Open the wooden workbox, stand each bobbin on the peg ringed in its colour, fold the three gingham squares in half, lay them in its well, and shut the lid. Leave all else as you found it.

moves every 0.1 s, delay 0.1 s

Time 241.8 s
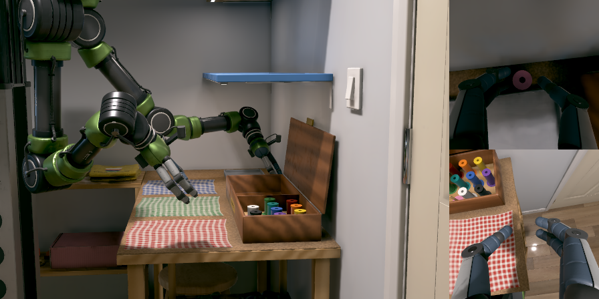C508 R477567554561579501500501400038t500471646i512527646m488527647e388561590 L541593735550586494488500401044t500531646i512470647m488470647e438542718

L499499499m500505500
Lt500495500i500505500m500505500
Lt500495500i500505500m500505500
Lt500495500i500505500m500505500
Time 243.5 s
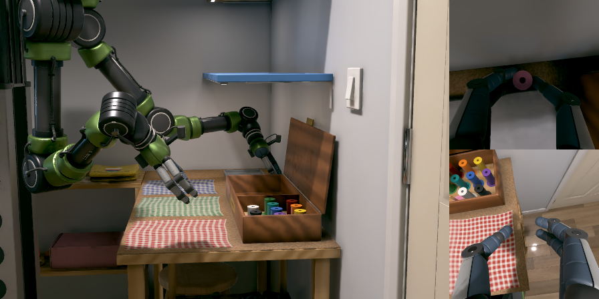C508 R477567554561579501500501400038t500471646i512527646m488527647e388561590 L541593735550587494488500401021t500518645i512481646m488480647e438543718

L495458498
L486460494500500498500
L474467488500501496500
L458474480500501495500
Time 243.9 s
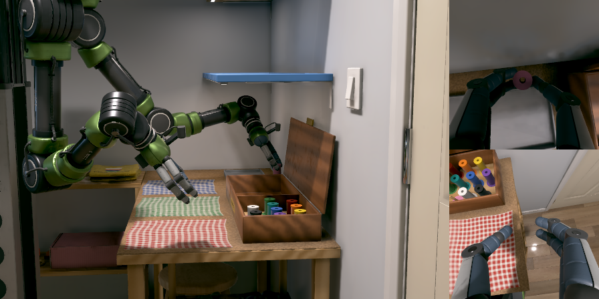C508 R477567554561579501500501400038t500471646i512527646m488527647e388561590 L540582734550586494488500401021t500518645i512481646m488480647e437543717

L447479472499501494500
L442483466499501494500
L444487462499501494500
L454491460499501495500
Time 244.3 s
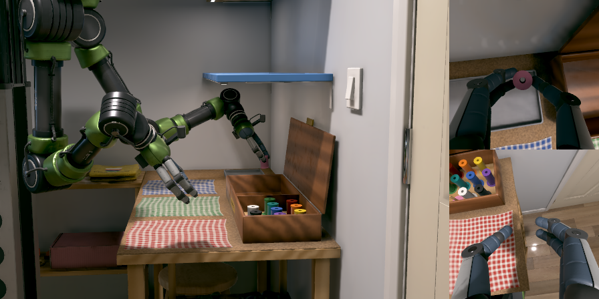C508 R477567554561579501500501400038t500471646i512527646m488527647e388561590 L527575727555583493487501401021t500518645i512481646m488480647e424552711

L466495459499501496500
L476497456
L482498454
L485498450
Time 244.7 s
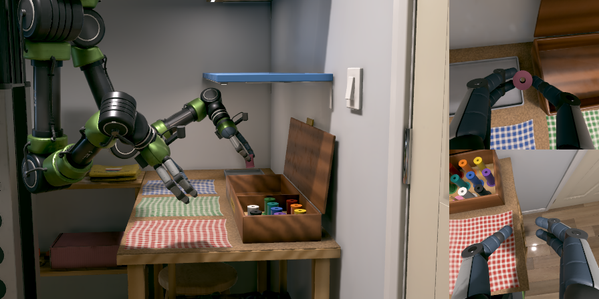C508 R477567554561579501500501400038t500471646i512527646m488527647e388561590 L514572713559580492486501401021t500518645i512481646m488480647e409559701

L487498446
L489499443500501499500
L490499440
L491499438
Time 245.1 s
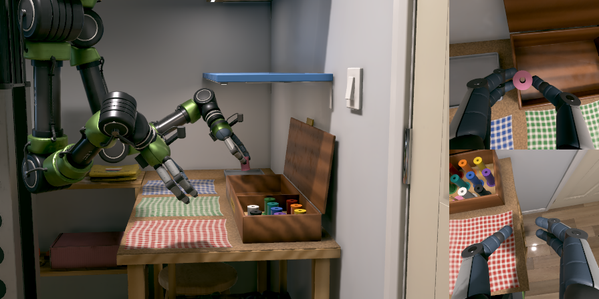C508 R477567554561579501500501400038t500471646i512527646m488527647e388561590 L511572696559580492486501401021t500518645i512481646m488480647e403561696

L493499436
L494499435
L496499435
L497499435499501499500
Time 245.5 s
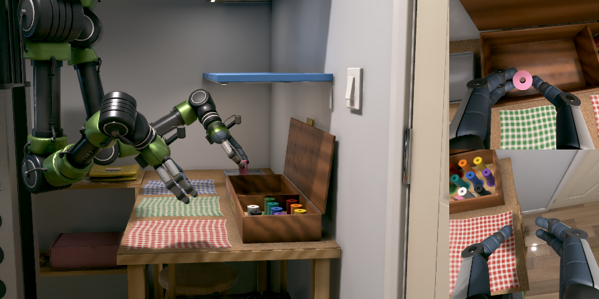C508 R477567554561579501500501400038t500471646i512527646m488527647e388561590 L509572677560580492486501401021t500518645i512481646m488480647e399561692

L498500436
L499500438
L500500439
L501500440
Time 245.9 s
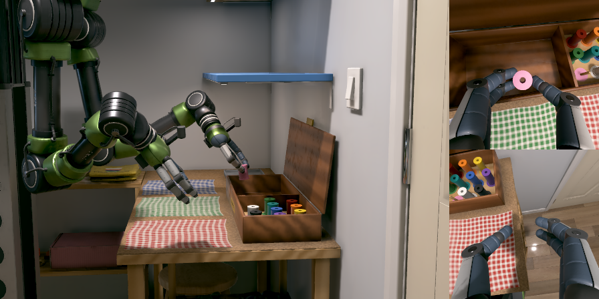C508 R477567554561579501500501400038t500471646i512527646m488527647e388561590 L509572657560580492485501401021t500518645i512481646m488480647e399561690

L502500441500501500500
L502500441
L503500442
L503501441499501501500
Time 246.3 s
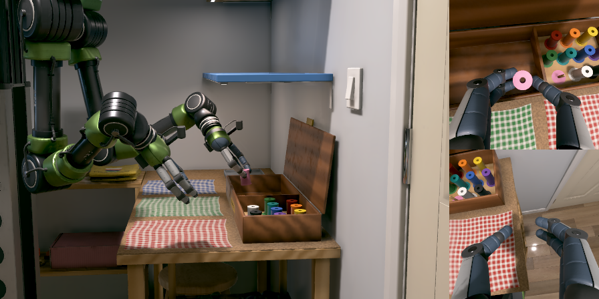C508 R477567554561579501500501400038t500471646i512527646m488527647e388561590 L510572639560580492485501401021t500518645i512481646m488480647e404560686

L503501443
L502500450
L501501460500500501500
L502504472501500504500
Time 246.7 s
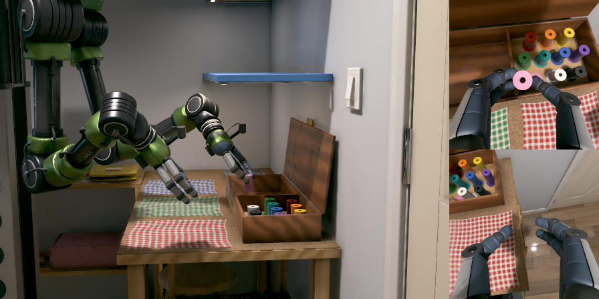C508 R477567554561579501500501400038t500471646i512527646m488527647e388561590 L511573622559580491484500401021t500518645i512481646m488480647e409559680

L502509481501500507500
L503511489501500510500
L501510494501501510500
L500507498
